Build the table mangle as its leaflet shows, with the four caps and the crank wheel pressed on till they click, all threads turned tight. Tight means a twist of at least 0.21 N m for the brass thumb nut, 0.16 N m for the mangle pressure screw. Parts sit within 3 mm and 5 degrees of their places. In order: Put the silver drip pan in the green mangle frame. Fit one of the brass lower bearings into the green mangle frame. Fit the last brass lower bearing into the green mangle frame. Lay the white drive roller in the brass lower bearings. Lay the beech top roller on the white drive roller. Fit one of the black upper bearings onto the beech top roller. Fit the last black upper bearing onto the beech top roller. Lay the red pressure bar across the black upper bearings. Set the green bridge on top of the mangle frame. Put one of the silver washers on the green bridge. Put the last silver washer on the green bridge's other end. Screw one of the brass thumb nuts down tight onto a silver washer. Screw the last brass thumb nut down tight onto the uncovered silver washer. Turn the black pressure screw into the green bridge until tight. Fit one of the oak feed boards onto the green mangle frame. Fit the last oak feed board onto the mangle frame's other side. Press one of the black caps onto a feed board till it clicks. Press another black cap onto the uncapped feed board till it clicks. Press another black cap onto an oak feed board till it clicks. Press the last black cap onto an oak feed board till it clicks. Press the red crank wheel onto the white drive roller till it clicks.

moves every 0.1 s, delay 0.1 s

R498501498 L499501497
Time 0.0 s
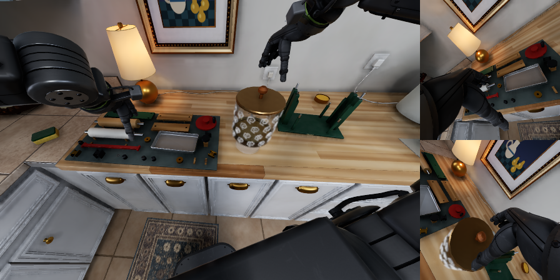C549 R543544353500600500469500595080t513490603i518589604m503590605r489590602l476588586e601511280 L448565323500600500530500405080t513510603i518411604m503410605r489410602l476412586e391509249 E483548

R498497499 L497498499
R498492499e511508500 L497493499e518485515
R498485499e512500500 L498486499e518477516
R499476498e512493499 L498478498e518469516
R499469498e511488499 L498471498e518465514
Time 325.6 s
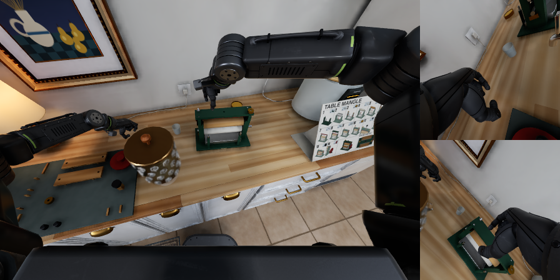C552 R501578353500600500462500592025t512513604i513565605m506536562r492533555l483533550e581526305 L402638367500600500457500410015t514480590i515441592m505463562r492466555l482467550e387563279 E500552

hold
hold
R503499499
hold
hold
hold
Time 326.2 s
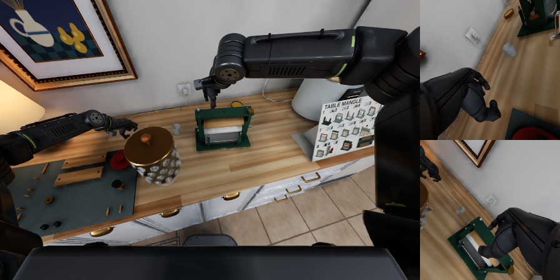C552 R501578353500600500462500592025t512513604i513565605m506536562r492533555l483533550e582526305 L402638367500600500457500410015t514480590i515441592m505463562r492466555l482467550e387563279 E500552

hold
Lt500500501i499499501
Lt500505507i498493508
Lt500516513i498482513
Lt501524512i499476510
Lt499525506i501480504
Li500487499
Lt498508499
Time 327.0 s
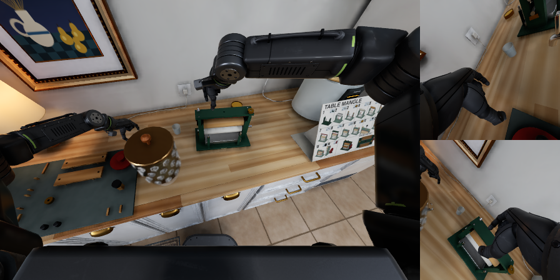C552 R501578353500600500462500592025t512513604i513565605m506536562r492533555l483533550e582526305 L402638367500600500457500410050t515503604i513416605m505463562r492466555l482467550e387563279 E500552

Li500498499
hold
B499501501
B494507506
B485517514
B476527522
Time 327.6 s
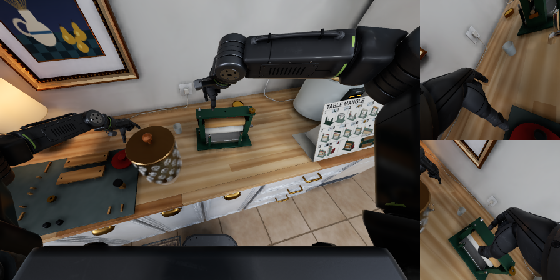C552 R500579352499600500462500592025t512513604i513565605m506536562r492533555l483533550e581526304 L401638366500600500457500410060t513510603i513411603m505463562r492466555l482467550e386563279 E500552

B469534529
B463540534
R496500495500500499500 B460546536
B458547537
B458546541
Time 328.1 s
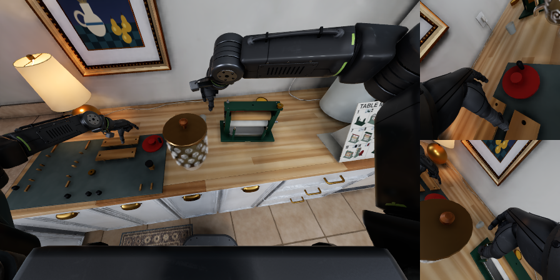C553 R497578350499600500462500592025t512513604i513565605m506536562r492533555l483533550e577526302 L397637364499600500457500410060t513510603i513411603m505463562r492466555l482467550e381563277 E500552

B461542537
B467536532
R500505511 B474529525
L504502506 B482520517
B490510509
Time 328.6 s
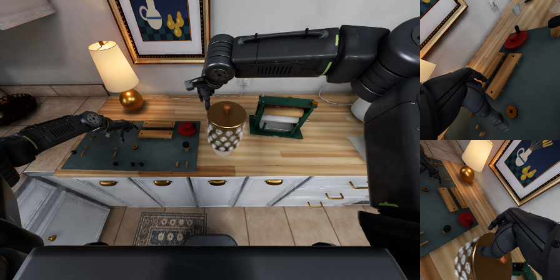C552 R496579353501600500462501592025t512513604i513565605m506536562r492533555l483533550e575527307 L398639367501600500457501409060t513510603i513411603m505463562r492466555l482467550e385566280 E500552

hold
hold
L494505503
hold
L493504501
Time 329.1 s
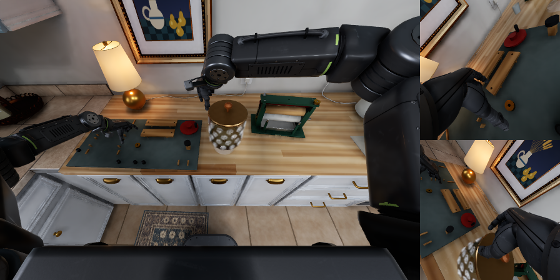C552 R494579353500600500462500592025t512513604i513565605m506536562r492533555l483533550e568527306 L395638366500600500457500409060t513510603i513411603m505463562r492466555l482467550e379566278 E500552

hold
hold
hold
hold
hold
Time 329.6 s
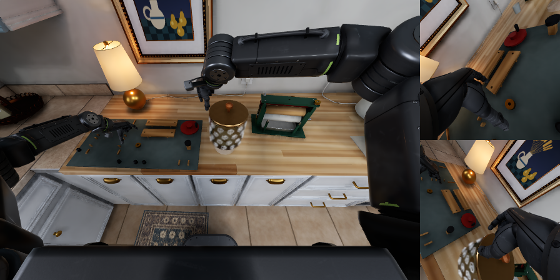C552 R494579353500600500462500592025t512513604i513565605m506536562r492533555l483533550e569526307 L395638367500600500457500409060t513510603i513411603m505463562r492466555l482467550e379566279 E500552

hold
hold
hold
R499500498
R497505500t501496500i500504500 L497506501t500496501i500511502
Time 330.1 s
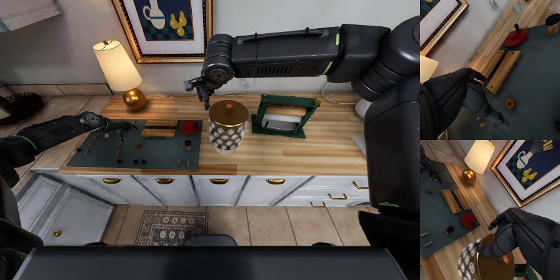C552 R494579353500600500462500592025t512513604i513565605m506536562r492533555l483533550e569526306 L395638366500600500458500409060t513510603i513411603m505463562r492466555l482467550e380566278 E500552

R491518502500501500500 L497514502t500490501i500517502
R485532505t500496500 L497523503t500489501i500517501
R479547508500502500500 L497530504t500487500i500512500
R476556510500502500500e494529510 L497532503499501500500t500488500i500505500
R474561511500503500500e488533511 L497529503t500498500i500503500
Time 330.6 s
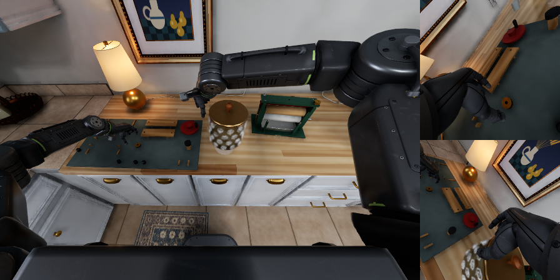C552 R490590354500600500463500593031t513509604i513569605m506536562r492533555l483533550e565531309 L395645367500600500457500410037t513497605i513431605m505463562r492466555l482467550e381569280 E500552

R474563511e486535510 L497522502t500495500i500508500m500500498r500500499l500500499
R473563511501503500500e486538508 L497514502t500498500i500501500m499500500r500500501l501500500
R473564510e485539506 Lt500497500m500500501
R473564511501503500500e483541504 Lt500497500m500500501r500500501l500500501
R473563511e480543502
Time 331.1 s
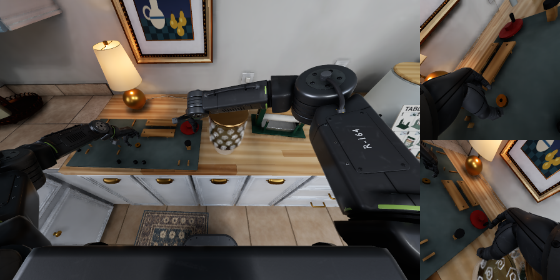C552 R479616359500600499467501594031t513509604i513569605m506536562r492533555l483533550e552546314 L395651367500600500457500410030t513491605i513433605m505463563r492466556l482467550e385575282 E500552

R474561511501503500500e480543499 L497503501
R476555510e481538497
R481545508502502500500e487531496
R486533506e497526496
R492520503
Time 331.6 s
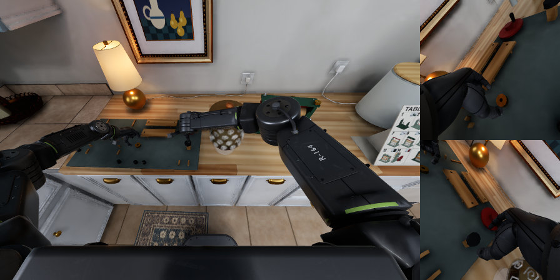C552 R470638363501600499470501595031t513509604i513569605m506536562r492533555l483533550e537563313 L395652367500600500457500410028t513489605i513433605m505463563r492466556l482467550e385575282 E500552

hold
hold
R498502501
hold
hold
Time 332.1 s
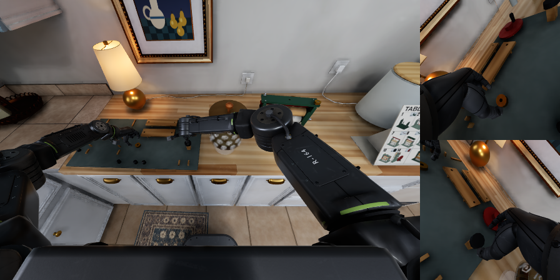C552 R469641364500600500470500595031t513509604i513569605m506536562r492533555l483533550e534568312 L395651367500600500457500410028t513489605i513433605m505463563r492466556l482467550e385574282 E500552

hold
hold
L497503502
R497502501 L497504503
R496503502 L496504503
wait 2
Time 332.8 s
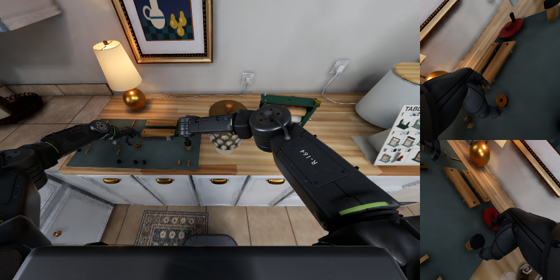C552 R468642364500600500470500595031t513509604i513569605m506536562r492533555l483533550e534568311 L395652367500600500457500410028t513489605i513433605m505463563r492466556l482467550e385575282 E500552

hold
hold
R499508501500501500500e517506501 L497509502
R500515501e518515499 L497516502
R501520501e519522497 L497522502
R501522501500501500500e517523496 L497524503
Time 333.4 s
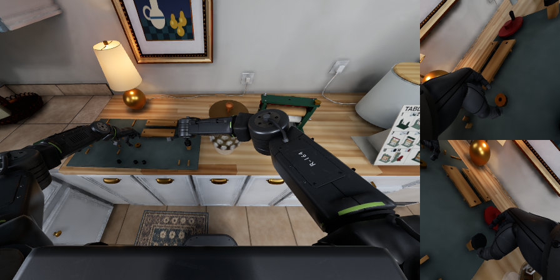C552 R468644364500600500471500596031t513509604i513569605m506536562r492533555l483533550e533571311 L395654367500600499457500410028t513489605i513433605m505463563r492466556l482467550e386576283 E500552

R501521502e516521496 L498523503501500500500
R500520501e514516497 L497521503
R500514500e515511499 L497516502
R499508500
hold
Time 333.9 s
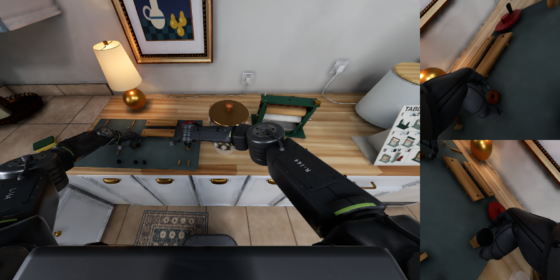C552 R469652364500600500471500596031t513509604i513569605m506536562r492533555l483533550e533580308 L395662368500600500457500410028t513489605i513433605m505463563r492466556l482467550e391583285 E500552

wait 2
Rt500504500i500497500 Lt500497500i500503500
Rt500506500i500495500 Lt500495500i500505500
Rt500506500
Rt500505500i500495500 Lt500495500i500505500
Rt500504500i500495500 Lt500496500i500505500
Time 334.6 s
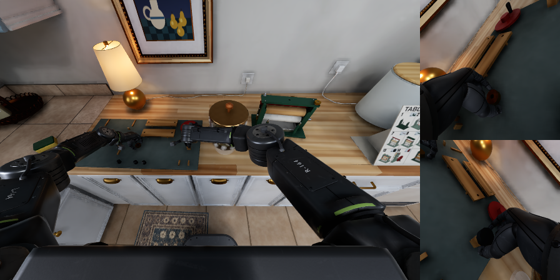C552 R469652365500600500471500596024t513513604i513565605m506536562r492533555l483533550e533580308 L395662368500600500457500410022t513485605i513437605m505463562r492466556l482467550e391583285 E500552

Ri500495500 Lt500496500
Rt500504500i500495500 Lt500496500i500505500
Rt500502500i500497500 Lt500496500i500505500
Rt501507499i501493498m500500498r500501498l500500499 Lt500495500
Rt500505499i500494499m500500497r500500497l500500498 Lt500496499i500504499r500500499
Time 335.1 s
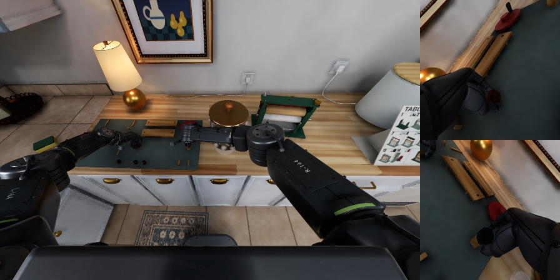C552 R469652365500600500471500596020t513516605i513561606m506536562r492533555l483533550e533580308 L395662368500600500457500410015t513480605i513442606m505463562r492466556l482467550e391583285 E500552

Rt500508499i500493499 L496503502t500491497i501509497m500500498r500500497l501500498
Rm500500497r500500498l500500498 Lt501486496i502513496m500500497
R498500500i501492499m500500497r500500498l500500498
R498496500t501508499r500500498 L497499502i502513497m500500497r500500498l501500498
R498490500m500500498r500500498l500501498e522497505 L497495502m500500497r500500498
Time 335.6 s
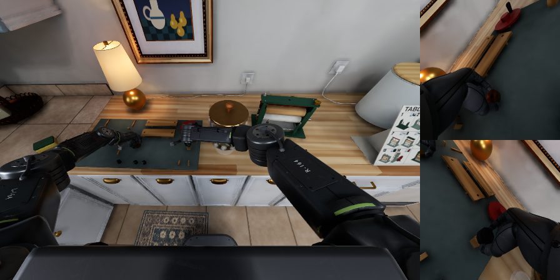C552 R469652364500600500471500596018t512517605i512560606m506536557r492534552l482533546e533580308 L395662368500600500457500410013t513479604i513443605m505463560r492466553l482467548e391583285 E500552

R498481500i501492498m500501498r500501498e525496506 L497488502r500500498l500500498
R499472500t500509498i501491498 L499482502i501513496m500500497r500500498l500500498
R502463499500499500500m500501498r499501498l500501499 L506475504500497500500
R506456497500498500500l500501499 L515470505500494500500m500500498r500500498l500500498
R513449494500496500500t501511498i502490498l500501499 L525468507500491500500m500500498r500500498e494453511
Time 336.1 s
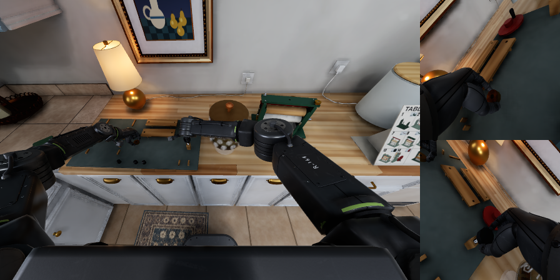C552 R470641364500600500471500596019t512517604i512560605m506537554r492535549l482534544e537577310 L397654369499600501458500409013t513479604i513444605m505463555r492466550l482467545e387578283 E500552

R518444491499494500500t501512498i502488497m500500499r500501499l500501499 L531466508500489499500e500450516
R522440489499493500500t501514498i502487497r500501499 L534465509500488499500e506451519
R524439488499492500500t501514497i502486496l500500499 L535465509500487499500m500499499r500499499l500499499e508460516
R524438488499492500500r500501499 L537465508500487499500e510467515
R524438488499492499500e553458496 L537464508500487499500
